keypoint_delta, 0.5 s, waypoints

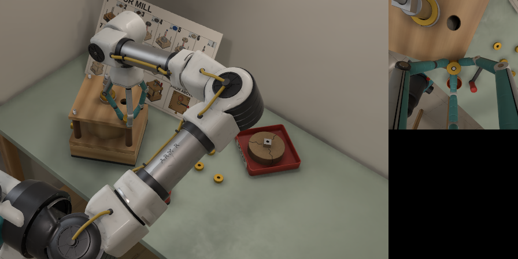R -106 1090 1027, 0 100 -1, 95 0 -31, 22, tips 0 -16 198, 15 9 198, -16 10 198. Camera 1272, 5 74 67, 100 -7 0

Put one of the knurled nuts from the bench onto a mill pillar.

R500501502496500472506500530t500497500i503502500m497502501
